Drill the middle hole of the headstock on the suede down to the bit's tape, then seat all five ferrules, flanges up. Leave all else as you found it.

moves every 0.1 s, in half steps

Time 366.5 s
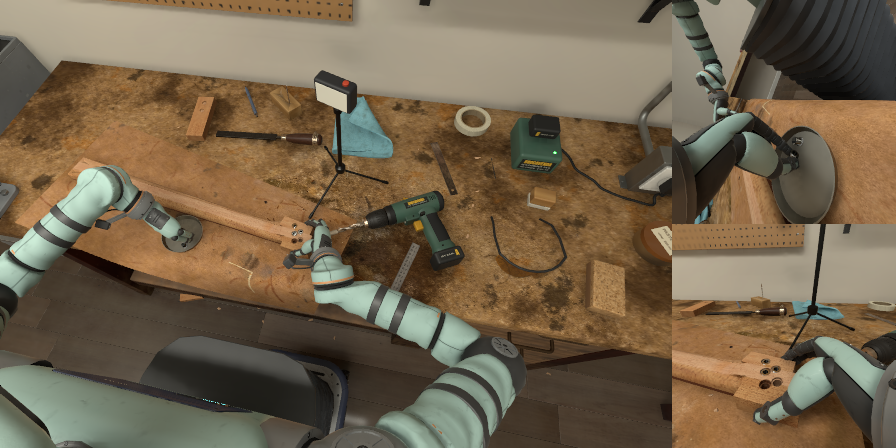C563 R469682336436571530541499591067t513498605i518578606m504578606e550644264 L398685339512598518416500555000t512470604i513451605m505463560e333647288

L501490498
L499484497
L499480497
L500478500
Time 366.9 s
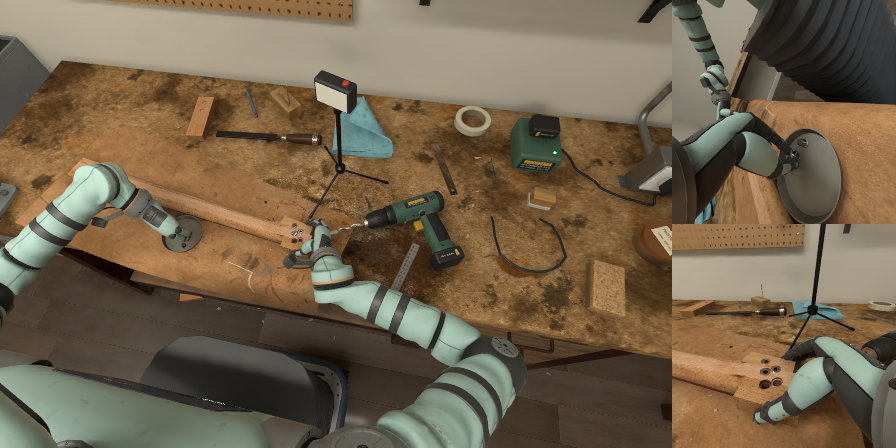C563 R469682336436571530541499591067t513498605i518578606m504578606e550644264 L398682339512598518416500555000t512469604i513451605m505463560e332645289

L500478500
Rt503526500i499482500 L501478498
hold
L499494497
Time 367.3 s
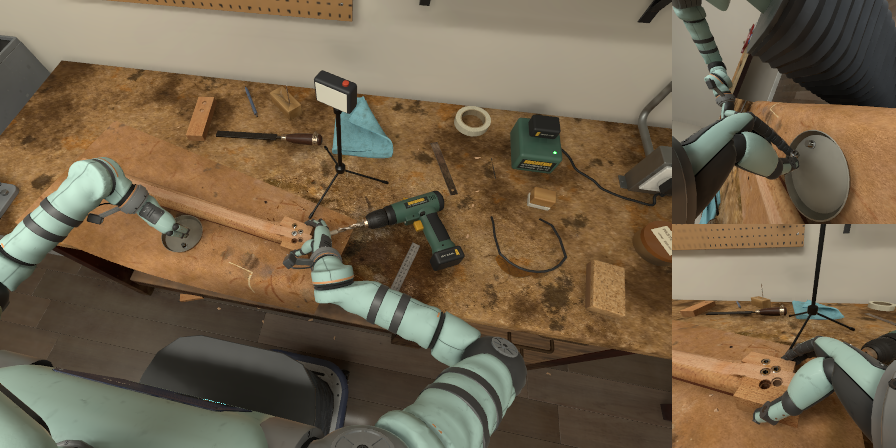C563 R469682336436571530541499591067t513498605i518578606m504578606e550644264 L398679339512598518416500555000t512469604i513451605m505463560e331643290

hold
hold
L510488499494494499500
L522478498487486495500t501499500
L529478498484478491500
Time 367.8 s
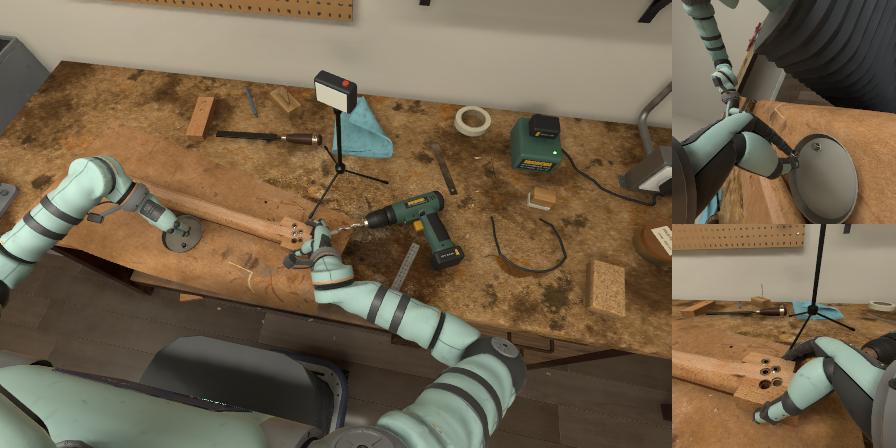C563 R469682336436571530541499591067t513498605i518578606m504578606e551644264 L400677339513598513414504550000t513469604i513451605m505463560e332643291

L533482498481474489500e514514503
L534484496479474488500
L536486497481474489500i500502500
L536486497481474489500
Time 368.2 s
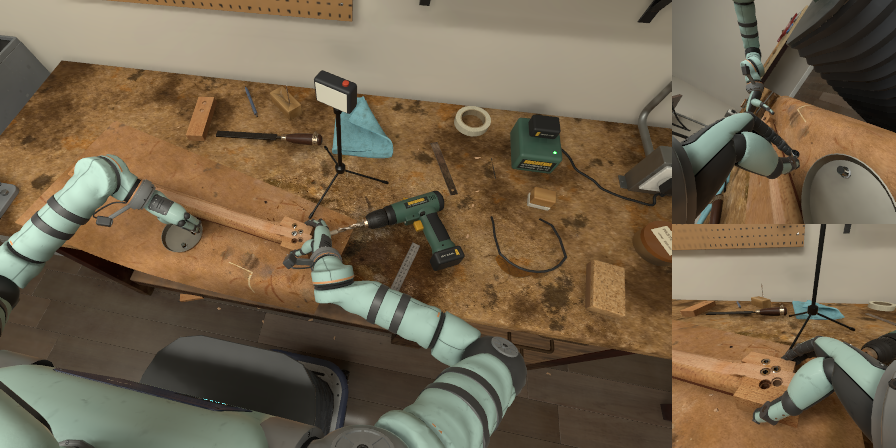C563 R469682336436571530541499591067t513498605i518578606m504578606e551644264 L408674339519598502406518530000t513469604i513451605m505463560e334645292

L534486496479474488500t500498499
L534488496479474488500
L533492498481474489500
L534494496480472491500i501503499
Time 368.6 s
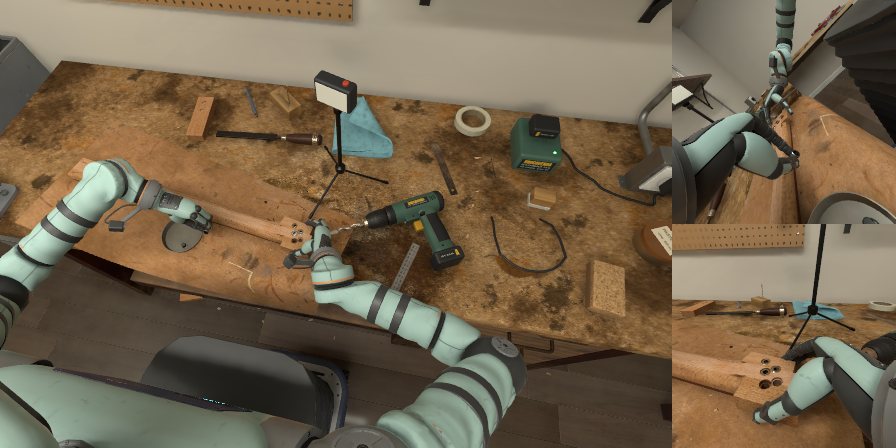C563 R469682336436571530541499591067t513498605i518578606m504578606e551644264 L416672338528596491404529508000t513469604i513451606m505463560e337648291

L534496496480472491500
L534498496481474489500t500499500i500501499
L534498496479474488500t500501501i500500501m500500502
L532498495479474488500t500498501i500502501
